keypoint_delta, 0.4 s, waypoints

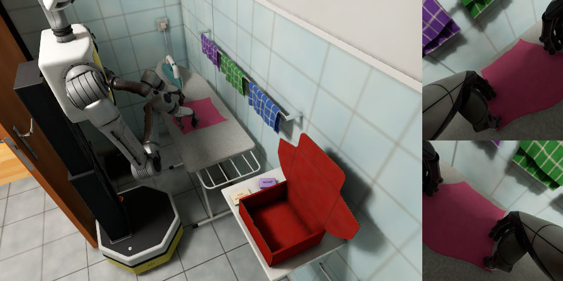R -180 947 1093, 0 100 0, 92 0 38, 43, tips 14 21 134, 25 80 136, 6 80 135, -11 81 131. L -262 946 1280, 0 100 1, -92 1 -39, 43, tips 14 -21 134, 25 -80 135, 6 -81 135, -11 -82 131. Base. Camera 999, -4 70 71, 100 6 0

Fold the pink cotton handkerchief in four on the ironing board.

R500511500497499498505499501t500499500i500500500m500500500r500500500 L500521500497500498505500501t500501500i500500500m500500500r500500500 B500500500
